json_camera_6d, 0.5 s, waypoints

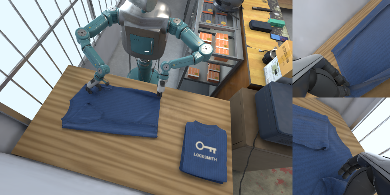R -393 -50 1175, -4 49 87, -94 27 -20, 54, tips 15 12 124, 21 81 126, 4 81 126. L 95 -20 1141, -5 55 84, 11 -83 55, 0, tips 15 -38 125, 21 -50 126, 4 -46 125. Base. Camera 1045, 4 -49 -87
{"right": {"position": [-0.393, -0.050, 1.175], "rotation": [0.336, 0.829, -0.447, -0.941, 0.273, -0.200], "gripper": 0.054, "thumb": [0.015, 0.012, 0.124], "index": [0.021, 0.081, 0.126], "middle": [0.004, 0.081, 0.126]}, "left": {"position": [0.095, -0.020, 1.141], "rotation": [-0.992, -0.123, 0.020, 0.114, -0.828, 0.549], "gripper": 0.000, "thumb": [0.015, -0.038, 0.125], "index": [0.021, -0.050, 0.126], "middle": [0.004, -0.046, 0.125]}, "base": [0.000, 0.000, 0.000]}

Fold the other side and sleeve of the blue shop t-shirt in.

{"right": {"position": [-0.393, -0.048, 1.181], "rotation": [0.312, 0.836, -0.451, -0.949, 0.253, -0.187], "gripper": 0.054, "thumb": [0.015, 0.012, 0.124], "index": [0.021, 0.080, 0.126], "middle": [0.005, 0.082, 0.126]}, "left": {"position": [0.095, -0.021, 1.141], "rotation": [-0.992, -0.123, 0.020, 0.114, -0.828, 0.549], "gripper": 0.000, "thumb": [0.017, -0.057, 0.117], "index": [0.020, -0.038, 0.120], "middle": [0.005, -0.041, 0.123]}, "base": [0.001, 0.000, 0.000]}
